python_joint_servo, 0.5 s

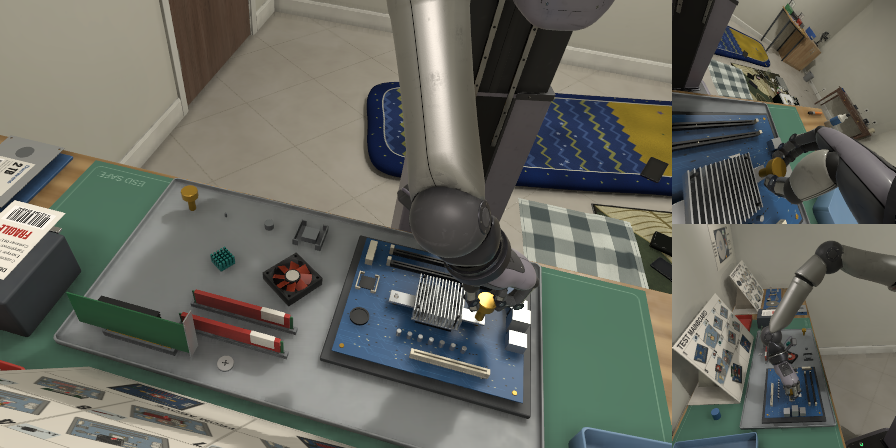R joints 112 24 16 79 11 -51 -125, 486 -138 871, 0 0 -100, -25 97 0, 17, tips 12 25 104, 21 54 105, 5 55 105, -9 34 52. Torso joints 817. Base. Camera 832 -347 1361, -69 4 -73, 0 100 6
arm.servo_j([1.947, 0.419, 0.286, 1.378, 0.186, -0.894, -2.184])
arm.gripper.move(0.017)
arm.move_thumb(0.012, 0.025, 0.104)
arm.move_index(0.021, 0.054, 0.105)
arm.move_middle(0.005, 0.055, 0.105)
arm.move_ring(-0.009, 0.034, 0.052)
torso.move(0.817)
base.move(0.000, 0.000, 0.000)

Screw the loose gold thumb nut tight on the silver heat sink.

arm.servo_j([2.059, 0.734, 0.416, 1.927, 0.583, 0.196, -1.784])
arm.gripper.move(0.002)
arm.move_thumb(0.017, 0.051, 0.093)
arm.move_index(0.018, 0.041, 0.100)
arm.move_middle(0.005, 0.041, 0.099)
arm.move_ring(-0.009, 0.034, 0.049)
